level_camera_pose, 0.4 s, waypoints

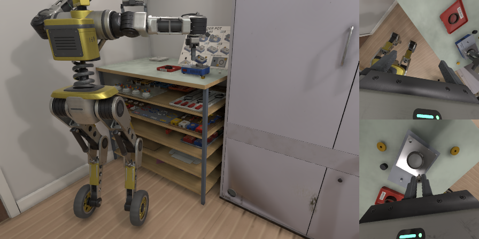R 77 207 1359, 0 100 0, 15 0 -99, 14. L -252 -10 1361, 0 100 0, 100 0 2, 110. Base. Camera 1156, -1 41 91, 100 3 0
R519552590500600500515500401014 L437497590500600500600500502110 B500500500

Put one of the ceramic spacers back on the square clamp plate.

R517552590500600500515500401000
